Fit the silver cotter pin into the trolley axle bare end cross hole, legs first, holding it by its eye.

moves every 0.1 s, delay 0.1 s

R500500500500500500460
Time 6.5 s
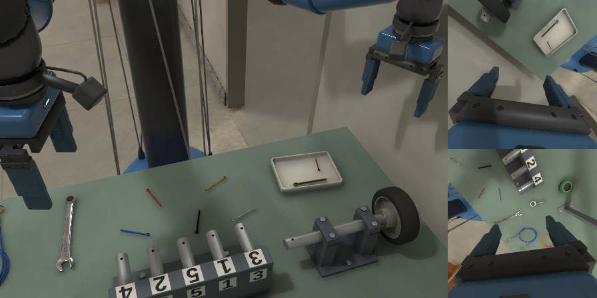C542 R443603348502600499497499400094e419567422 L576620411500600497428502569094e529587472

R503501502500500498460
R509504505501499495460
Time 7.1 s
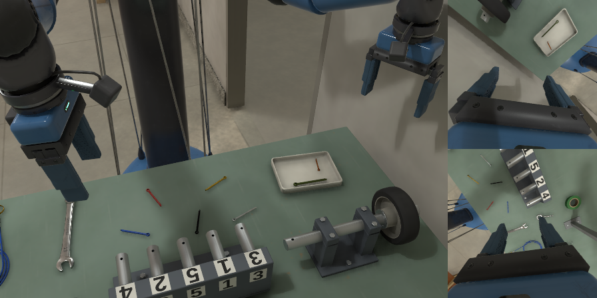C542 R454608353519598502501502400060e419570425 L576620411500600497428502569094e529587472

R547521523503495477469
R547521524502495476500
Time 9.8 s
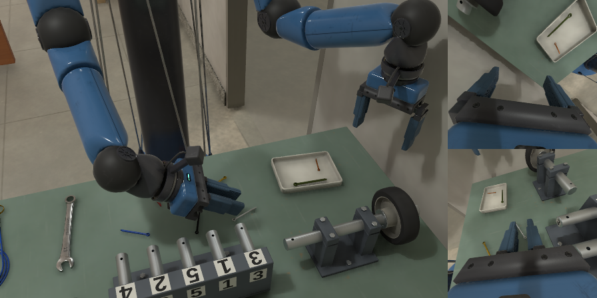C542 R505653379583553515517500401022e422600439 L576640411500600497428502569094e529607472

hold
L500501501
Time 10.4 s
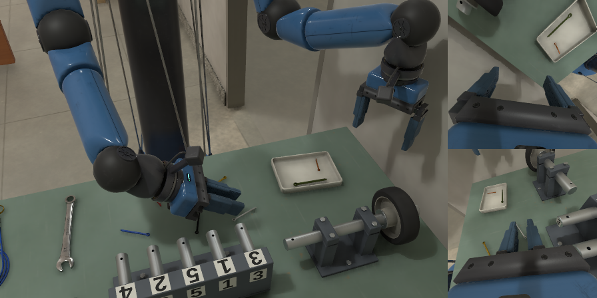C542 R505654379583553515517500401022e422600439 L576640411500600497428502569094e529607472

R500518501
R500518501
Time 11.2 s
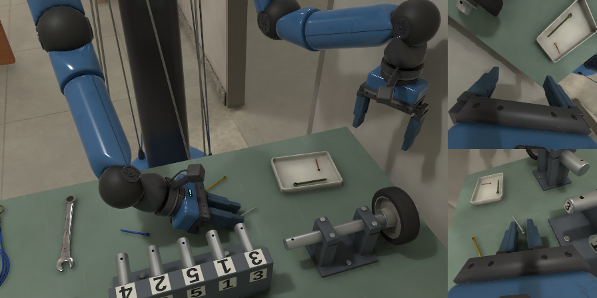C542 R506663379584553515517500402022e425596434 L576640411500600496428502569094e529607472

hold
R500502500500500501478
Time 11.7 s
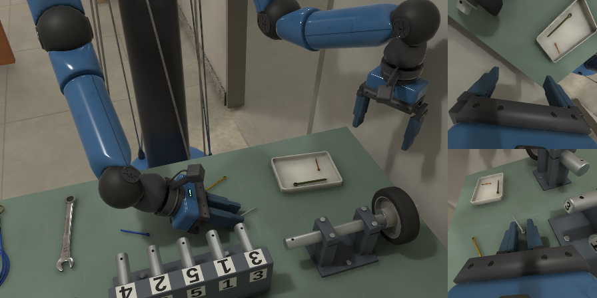C542 R505663379584553515517500402022e425596434 L576640411500600496428502569094e529607472

hold
hold
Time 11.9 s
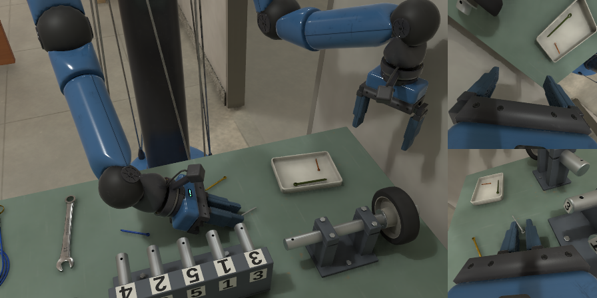C542 R505663379584553515517500402011e425596434 L576640411500600497428502569094e529607472

R500501501
hold
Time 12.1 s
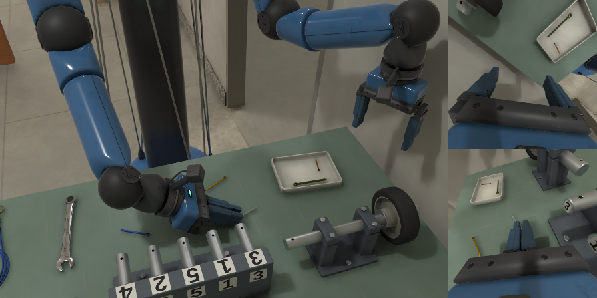C542 R505663379584553515517500402006e425596434 L576640411500600497428502569094e529607472

hold
hold
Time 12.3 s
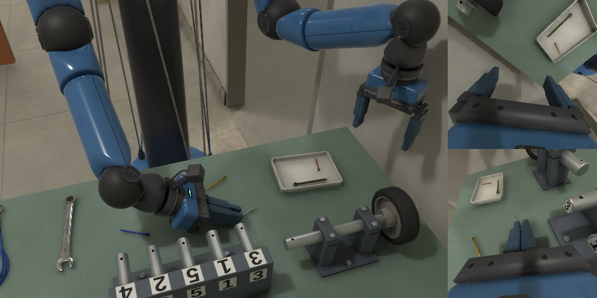C542 R505663379584553515517500402006e425596435 L576640411500600497428502569094e529607472

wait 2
R500496500
R501489499498500500500
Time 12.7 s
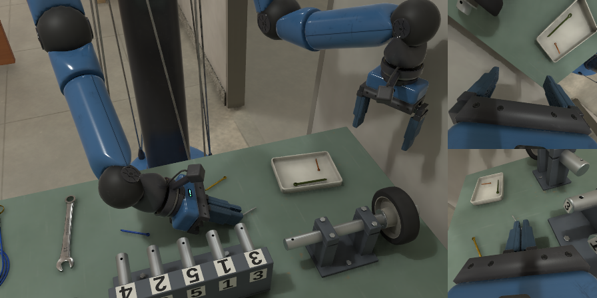C542 R505663379583553515517500402006e425596435 L576640411500600497428502569094e529607472

R503477495492499502500
R504467491486499505500
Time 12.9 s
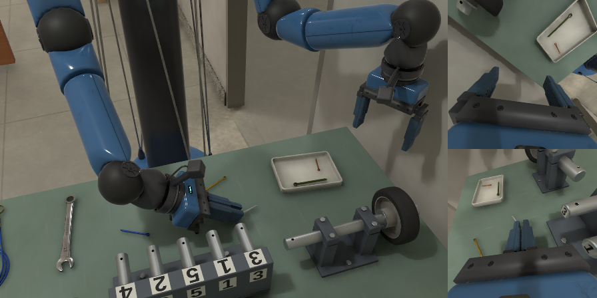C542 R506660379583554513518497402006e424597436 L576640411500600497428502569094e529607472

R507464488479498508500
R509466487474497510500
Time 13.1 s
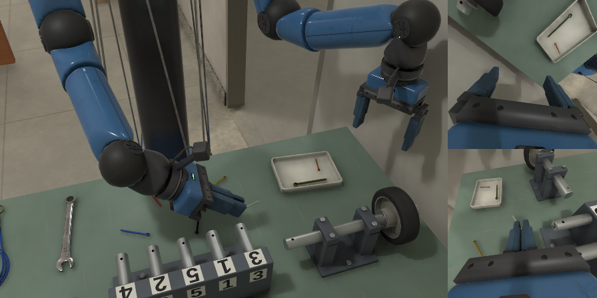C542 R507652376580559507519485403006e423600440 L576640411500600497428502569094e529607472

R511469486472496512500
R511473487473496513500
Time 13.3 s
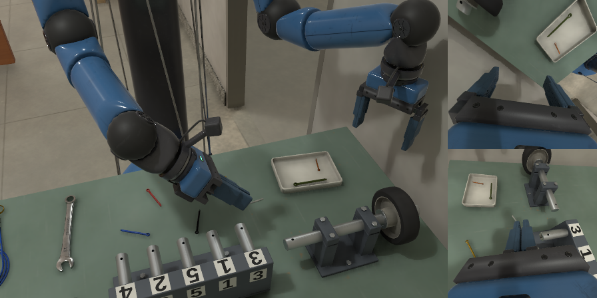C542 R508646374576564498522471407006e423602444 L576640411500600497428502569094e529607472

R512475487474495515500
R513478488475495517500
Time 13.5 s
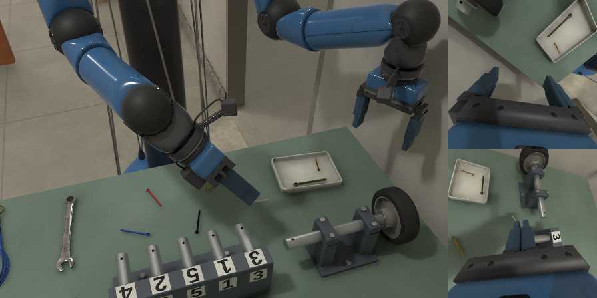C542 R511640371570570487529455416006e426602446 L576640411500600497428502569094e529607472

R514481488476494518500
R514484489476493519500
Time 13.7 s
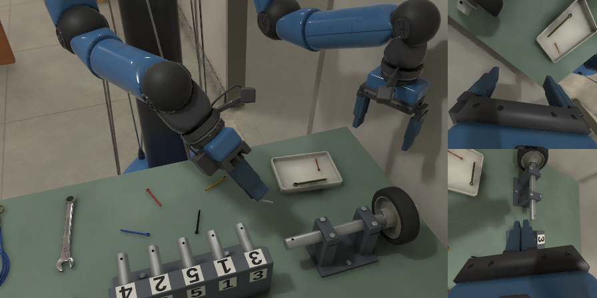C542 R515634368559576472542442430006e429601446 L576640411500600497428502569094e529607472

R515487489478493521500
R516489488480494522500
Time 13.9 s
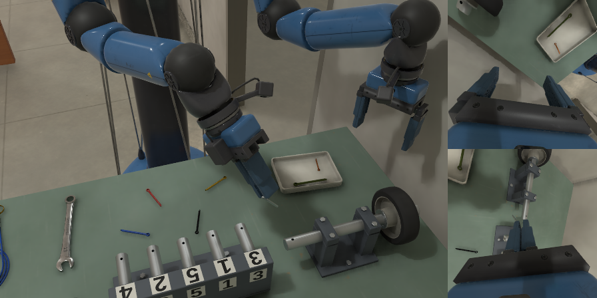C542 R518631365549578461554438444006e434599446 L576640411500600497428502569094e529607472

R516492487481494523500
R517497487482493524500
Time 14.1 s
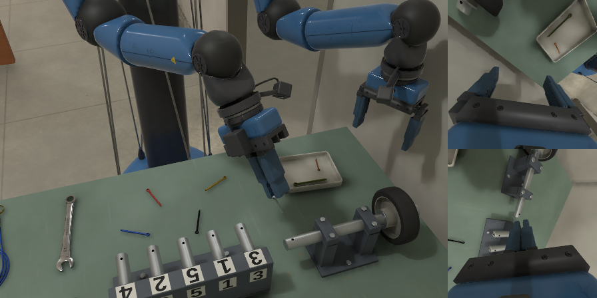C542 R522629362538579452567441456006e440596445 L576640411500600497428502569094e529607472

R515503487486494521500
R512509487490496516500
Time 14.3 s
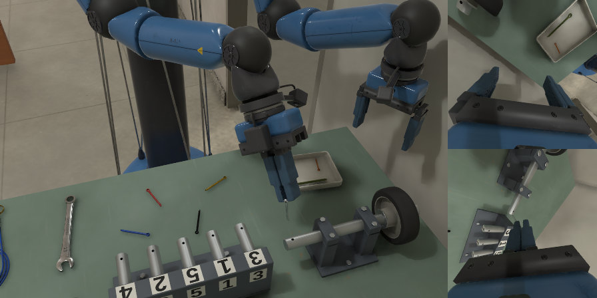C542 R526629359527578443580449467006e447591444 L576640411500600497428502569094e529607472

R507512492495498509500
R502511497
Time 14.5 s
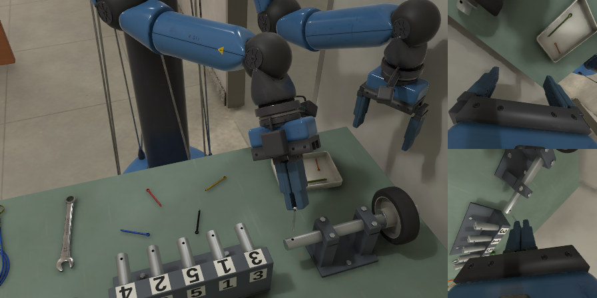C542 R528631357520576439585456473006e452586442 L576640411500600497428502569094e529607472

R499506499500500500500
hold
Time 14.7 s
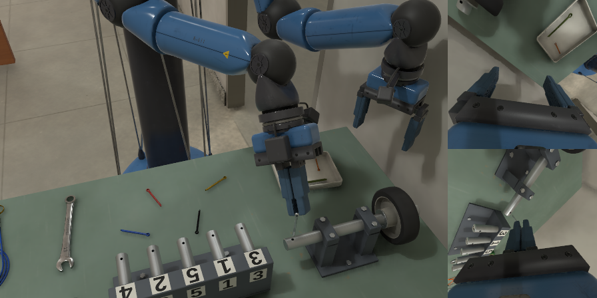C542 R528633356519576438586457473006e454584442 L576640411500600497428502569094e529607472

hold
hold
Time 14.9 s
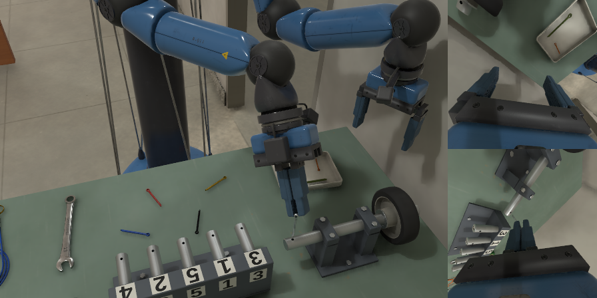C542 R528633356519576438586456473006e454584442 L576640411500600497428502569094e529607472

hold
R501503501
R501505501
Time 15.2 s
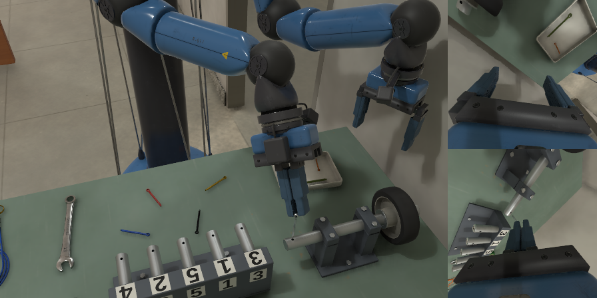C542 R528633356519576438586456473006e454584442 L576640411500600497428502569094e529607472

R500504501
R500503500
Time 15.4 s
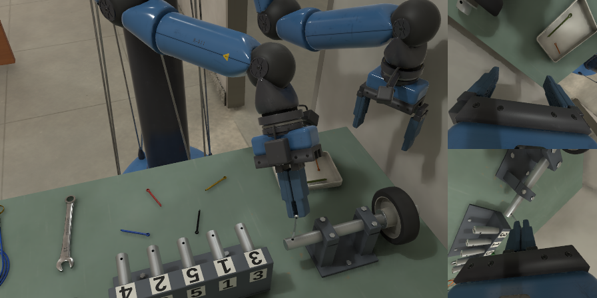C542 R528634356519576438586456473006e454583442 L576640411500600497428502569094e529607472

R500503500
R500502500
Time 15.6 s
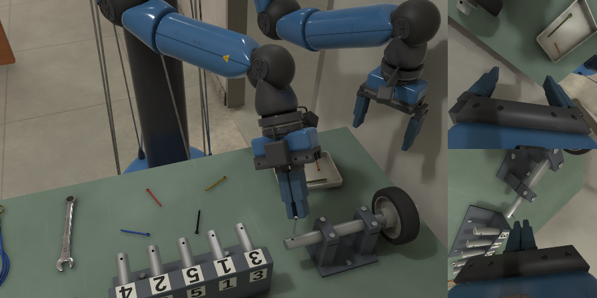C542 R528635356519576438586456473006e454583442 L576640411500600497428502569094e529607472

hold
R499502500
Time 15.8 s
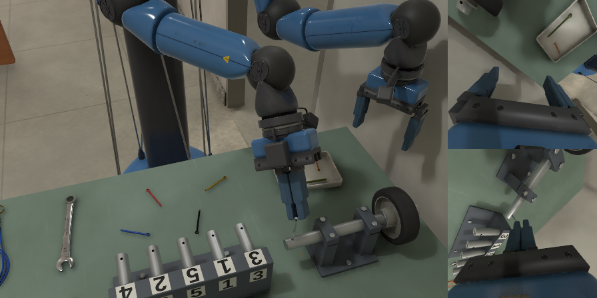C542 R528636356519576438586456473006e454583441 L576640411500600497428502569094e529607472

hold
hold
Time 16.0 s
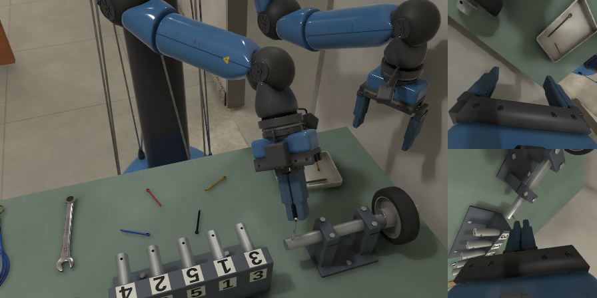C542 R528636356519576438586456473006e454583441 L576640411500600497428502569094e529607472

R500499501
hold
R500500500
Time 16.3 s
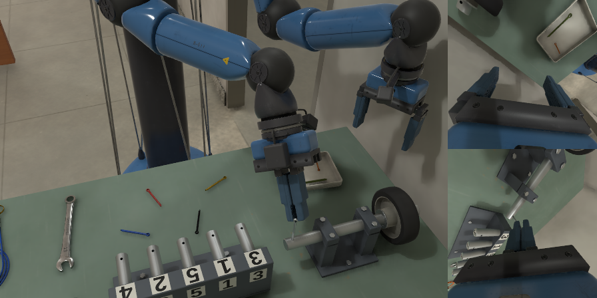C542 R528636356519576438586456473006e454583442 L576640411500600497428502569094e529607472

R500504500
R500508500
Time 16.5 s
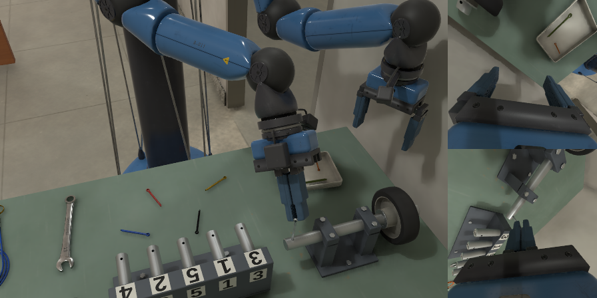C542 R528637356519576438586456473006e454583442 L576640411500600497428502569094e529607472

R500514500
R500519500
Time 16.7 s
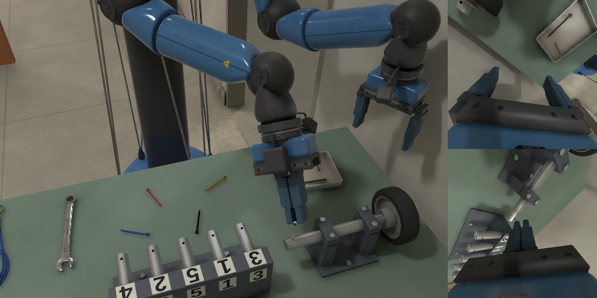C542 R528639356519576438586456473006e454583441 L576640411500600497428502569094e529607472

R500519500
R500516500
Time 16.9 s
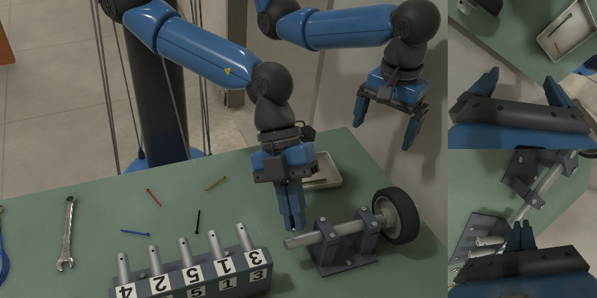C542 R528644356519576438586456473006e455582441 L576640411500600497428502569094e529607472

R500510501
R500505501
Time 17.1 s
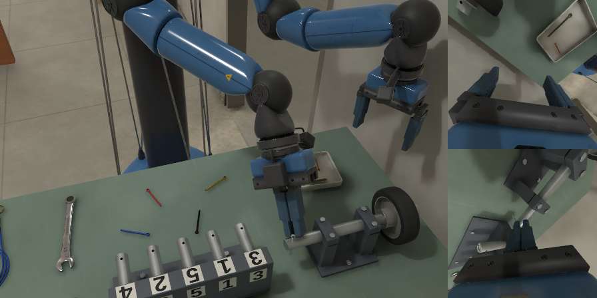C542 R528647356519576438586456473006e456580440 L576640411500600497428502569094e529607472

R500502500
hold
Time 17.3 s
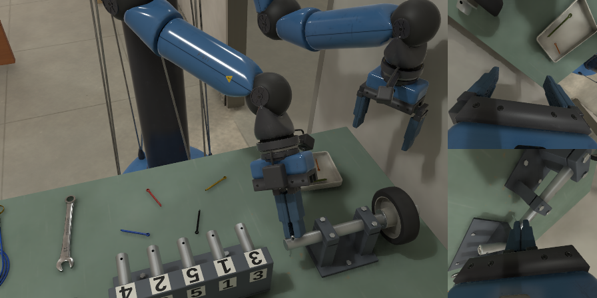C542 R528647356519576438586456473006e456580440 L576640411500600497428502569094e529607472

hold
hold
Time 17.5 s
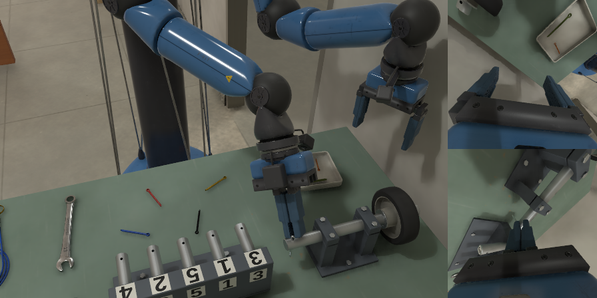C542 R528647356519576438586456473006e457580440 L576640411500600496428503569094e529607472

R500502500500500500514
hold
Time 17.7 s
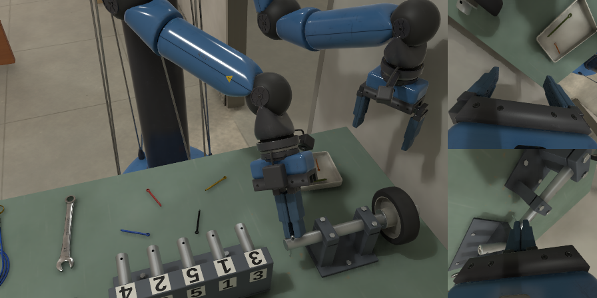C542 R528647356519576438586456473006e457580440 L576640411500600497428502569094e529607472

hold
hold
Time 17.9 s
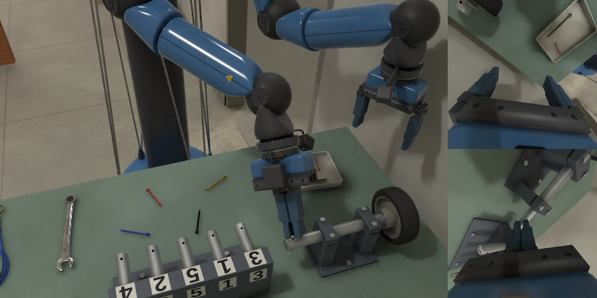C542 R528647356519576438586456473007e457580440 L576640411500600496428502569094e529607472

hold
R501500499
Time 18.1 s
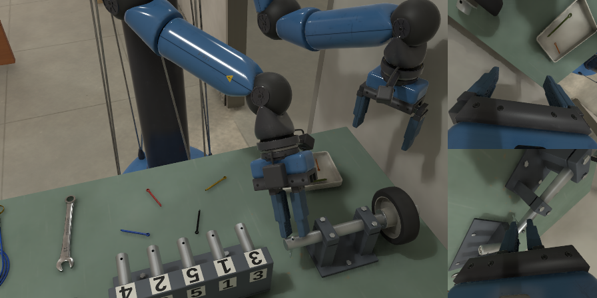C542 R528648357519576438586456473020e457580440 L576640411500600497428502569094e529607472

hold
hold
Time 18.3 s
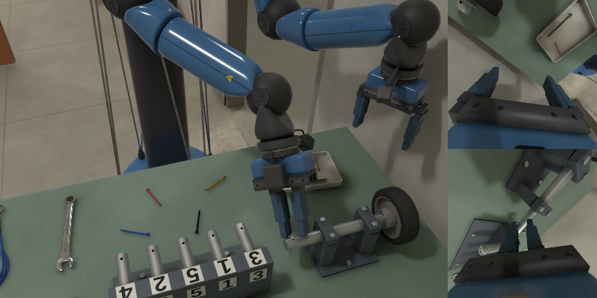C542 R528648357519576438586456473020e457580440 L576640411500600497428502569094e529607472

R500499499
hold
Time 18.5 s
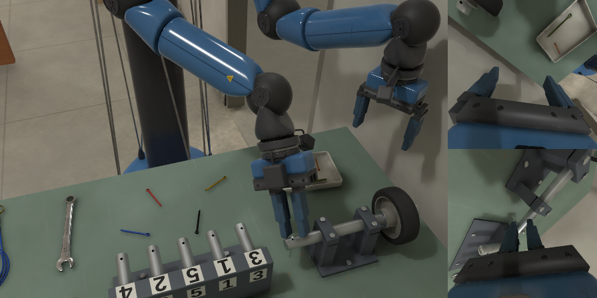C542 R528648357519576438586456473020e457580440 L576640411500600497428502569094e529607472

hold
R500495501
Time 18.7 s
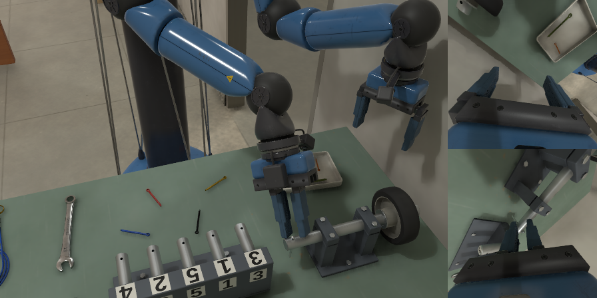C542 R528648357519576438586456473020e457580440 L576640411500600497428502569094e529607472

R499490504
R497484510
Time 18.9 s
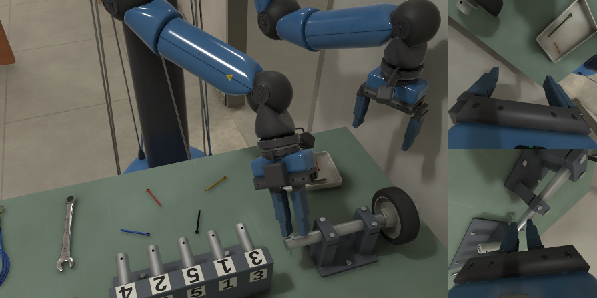C542 R528646357519576438586456473020e456580440 L576640411500600497428502569094e529607472

R494479517
R493472523
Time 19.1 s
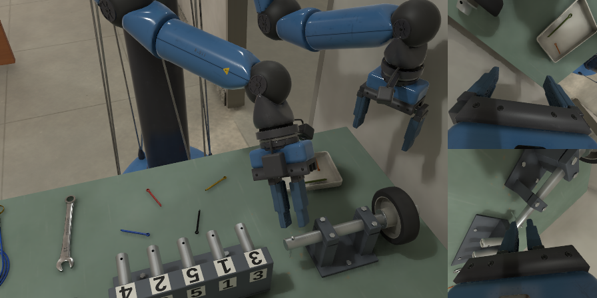C542 R528642359519576438586456473020e454584443 L576640411500600497428502569094e529607472

R492469525
R494476520
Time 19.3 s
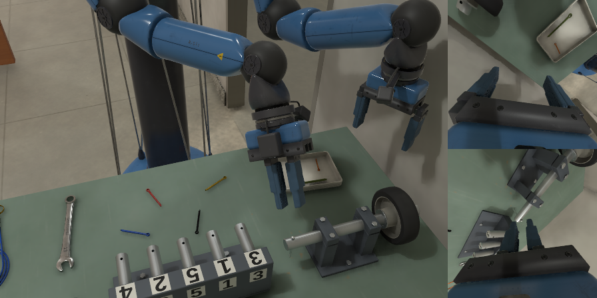C542 R526635365520576438586456473020e450590447 L576640411500600497428502569094e529607472

R496486512
R498494505
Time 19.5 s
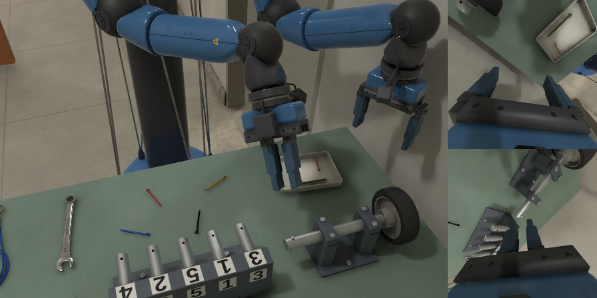C542 R525631368520576438586456473020e448593450 L576640411500600497428502569094e529607472

R500498501
hold
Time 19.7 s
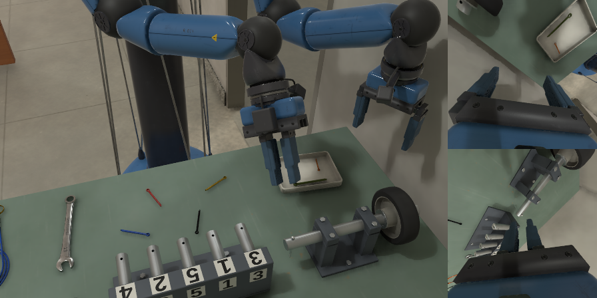C542 R524630370519576438586456473020e447594451 L576640411500600497428502569094e529607472

hold
hold
hold
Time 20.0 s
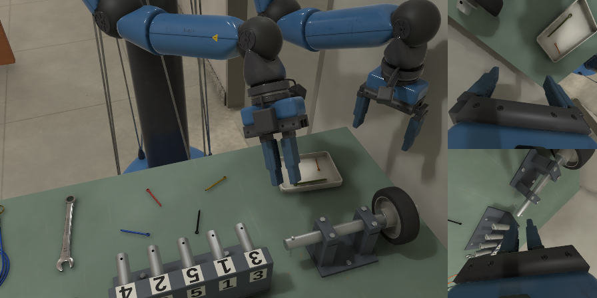C542 R524630370519576438586456473020e448594451 L576640411500600497428502569094e529607472

hold
hold
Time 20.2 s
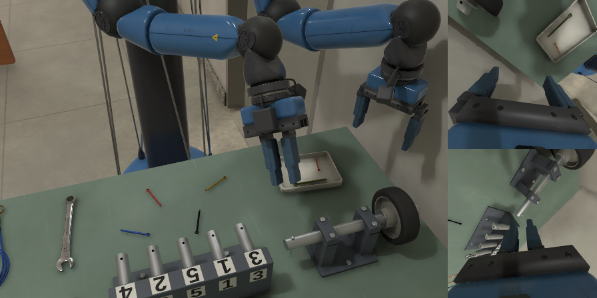C542 R524630370519576438586456473020e448594451 L576640411500600497428502569094e529607472

hold
hold
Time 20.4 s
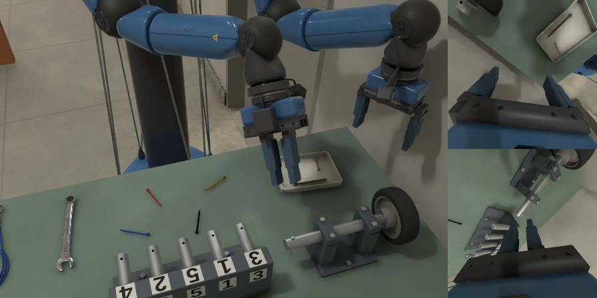C542 R524630370519576438586456473020e448594451 L576640411500600497428502569094e529607472

hold
hold
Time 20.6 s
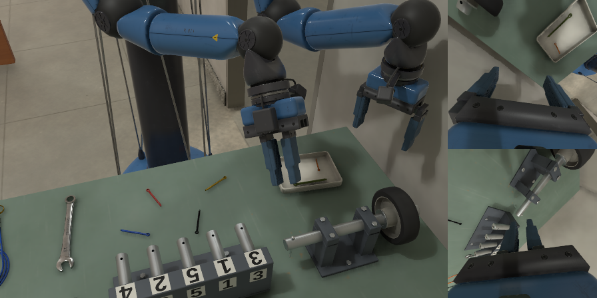C542 R524630370519576438586456473020e448594451 L576640411500600497428502569094e529607472

hold
hold
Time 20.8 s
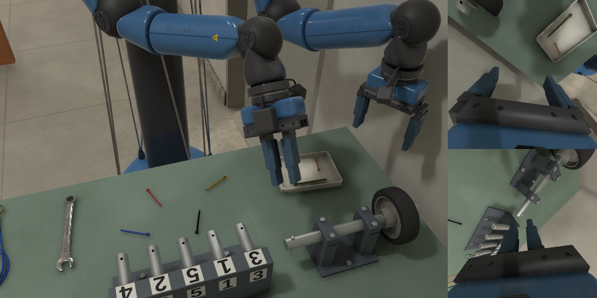C542 R524630370519576438586456473020e448594451 L576640411500600497428502569094e529607472

done
